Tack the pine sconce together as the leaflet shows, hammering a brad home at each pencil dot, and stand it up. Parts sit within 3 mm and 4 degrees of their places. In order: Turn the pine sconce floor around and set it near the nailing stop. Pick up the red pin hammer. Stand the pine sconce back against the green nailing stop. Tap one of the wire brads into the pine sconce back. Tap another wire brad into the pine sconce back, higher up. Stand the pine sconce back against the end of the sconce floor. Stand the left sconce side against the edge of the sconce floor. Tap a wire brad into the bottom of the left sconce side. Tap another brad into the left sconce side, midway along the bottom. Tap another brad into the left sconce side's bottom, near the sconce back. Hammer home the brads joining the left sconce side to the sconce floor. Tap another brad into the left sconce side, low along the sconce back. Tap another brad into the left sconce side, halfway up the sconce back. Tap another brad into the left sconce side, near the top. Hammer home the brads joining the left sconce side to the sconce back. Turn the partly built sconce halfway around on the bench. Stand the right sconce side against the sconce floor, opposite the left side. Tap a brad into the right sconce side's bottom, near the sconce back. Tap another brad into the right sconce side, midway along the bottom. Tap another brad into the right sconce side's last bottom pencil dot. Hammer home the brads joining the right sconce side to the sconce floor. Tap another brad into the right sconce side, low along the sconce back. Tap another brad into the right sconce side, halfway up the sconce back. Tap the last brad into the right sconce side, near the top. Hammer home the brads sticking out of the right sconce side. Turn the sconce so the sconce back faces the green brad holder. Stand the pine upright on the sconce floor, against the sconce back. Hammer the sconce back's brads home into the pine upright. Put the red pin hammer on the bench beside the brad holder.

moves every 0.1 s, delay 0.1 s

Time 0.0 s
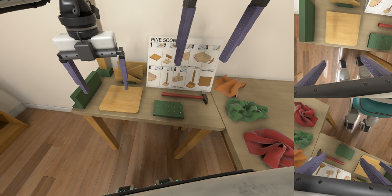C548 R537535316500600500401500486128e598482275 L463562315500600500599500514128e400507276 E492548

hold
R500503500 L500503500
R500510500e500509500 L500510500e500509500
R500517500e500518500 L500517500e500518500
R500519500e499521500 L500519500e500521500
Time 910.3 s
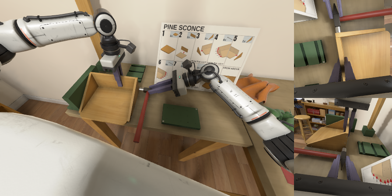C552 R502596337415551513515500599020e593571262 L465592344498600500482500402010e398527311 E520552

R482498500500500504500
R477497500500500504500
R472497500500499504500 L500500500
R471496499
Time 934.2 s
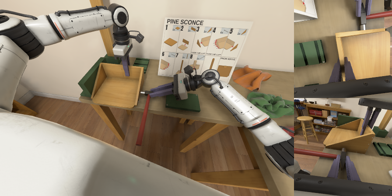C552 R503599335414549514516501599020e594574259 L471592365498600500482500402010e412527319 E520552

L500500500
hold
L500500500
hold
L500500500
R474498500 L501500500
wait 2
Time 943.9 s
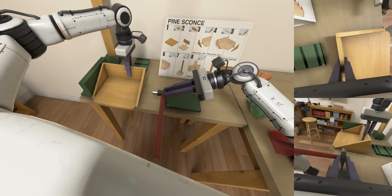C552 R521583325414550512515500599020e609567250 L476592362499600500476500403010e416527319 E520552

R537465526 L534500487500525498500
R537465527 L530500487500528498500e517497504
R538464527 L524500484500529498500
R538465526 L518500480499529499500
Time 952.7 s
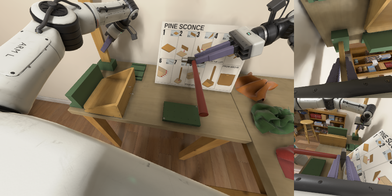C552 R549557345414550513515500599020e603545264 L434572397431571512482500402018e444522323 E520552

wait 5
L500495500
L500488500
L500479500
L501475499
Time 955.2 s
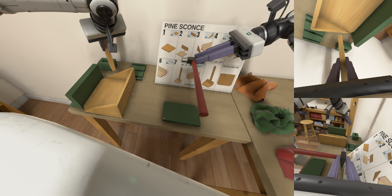C552 R549556345414550513515500599020e603545264 L451556368465570562413500450019e402506307 E520552

hold
B498500500
B489500500
B475500500
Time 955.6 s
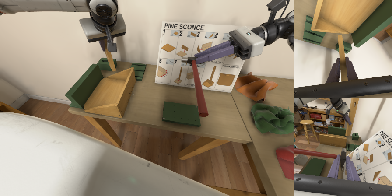C552 R549557345414550513515500599020e603545264 L451556368465571561413500450019e402506307 E520552

B460500500
L499497497502501500500 B452500500
B451500500
B458500500
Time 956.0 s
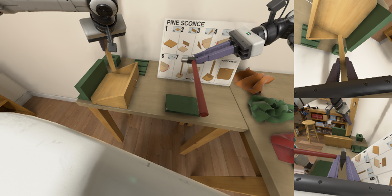C552 R549556345414550513515500599020e603545264 L451556368465571561413500451019e402506307 E520552

B471500500
B488500500
hold
hold
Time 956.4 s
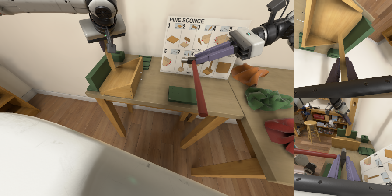C552 R549556345414550513515500599020e604545265 L451556368466570562413501451019e402506308 E520552

L500499500
hold
hold
hold
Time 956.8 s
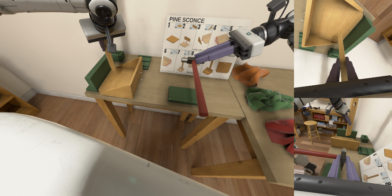C552 R549557345414550513515500599020e603545264 L451556368465571562413500451019e401506307 E520552

hold
L510503496500509500500
L520507493500519500500
L523508491501522500500
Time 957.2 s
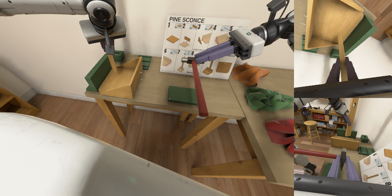C552 R549557345414550513515500599020e603545264 L454557367471571565409500460019e400507307 E520552

L524508491500522500500
L524508491500522500500
L524508490500522499500
L523508490500521499500
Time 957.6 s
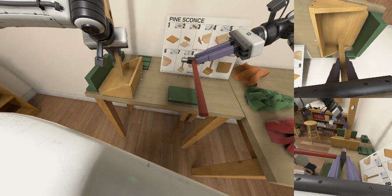C552 R549557345414550513515500599020e603545264 L464561363494570571400499493019e395511304 E520552

L522509491500518500500
L520509492500512500500e499502500
L518510493500507499500e505498503
L517510495
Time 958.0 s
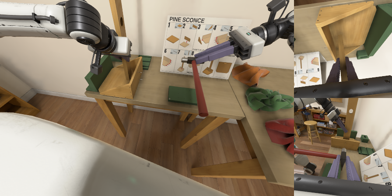C552 R549557345414550513515500599020e603545264 L474566359511571570401499516019e392514303 E520552

L514510496
L508506497
hold
L500499500
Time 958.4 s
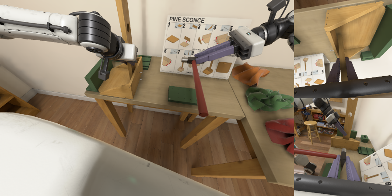C552 R549557345414550513515500599020e603545264 L479569358512571570402500517019e396513306 E520552

hold
hold
hold
L501501499500500500500
L502502498
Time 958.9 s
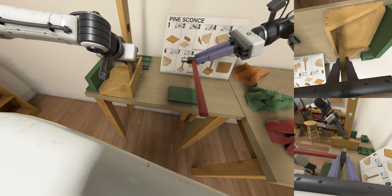C552 R549557345414550513515500599020e603545264 L479569358512571570402500518019e396513306 E520552

L503503498
L503503498499500500500
L502501499
L503499499
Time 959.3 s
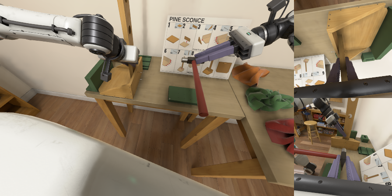C552 R549557345414550513515500599020e603545264 L480571357512572569402500517019e397513307 E520552

L503499499
L502499499
hold
hold
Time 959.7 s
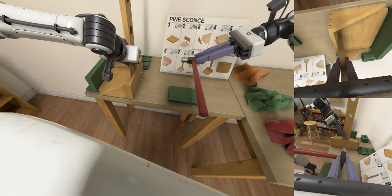C552 R549557345414550513515500599020e603545264 L481571357512572569402499517019e398512307 E520552

L501499500
hold
L501500500500500499531
hold
L500499499
hold
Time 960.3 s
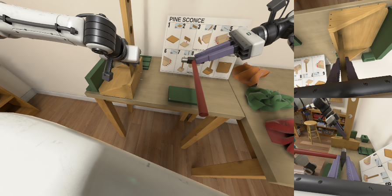C552 R549557345414550513515500599020e603545264 L481571357512572569402499517019e399512308 E520552

hold
L500500500
L500501500500500500500
hold
